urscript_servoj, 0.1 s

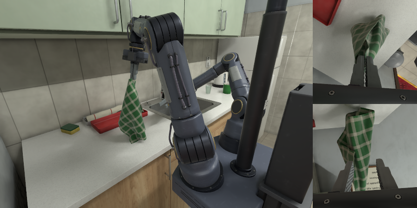R joints 31 44 39 104 41 53 -123, 442 -11 153, -8 97 -21, -100 -9 0, 37. L joints -40 20 -18 68 -24 99 140, 458 168 343, 8 18 -98, -86 -49 -16, 2. Torso joints 544. Base. Camera -188 544 480, 73 -58 -36, -63 -77 -4
servoj([0.5409, 0.7680, 0.6733, 1.8200, 0.7175, 0.9326, -2.1431]) # right
rq_move(168) # right
servoj([-0.6896, 0.3568, -0.3058, 1.1873, -0.4206, 1.7318, 2.4387]) # left
rq_move(250) # left
set_torso([0.544])
set_base([0.000, 0.000, 0.0000])

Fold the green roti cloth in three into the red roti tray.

servoj([-0.6864, 0.3558, -0.3072, 1.1855, -0.4219, 1.7322, 2.4346]) # left
rq_move(252) # left
set_base([0.000, 0.000, -0.0001])
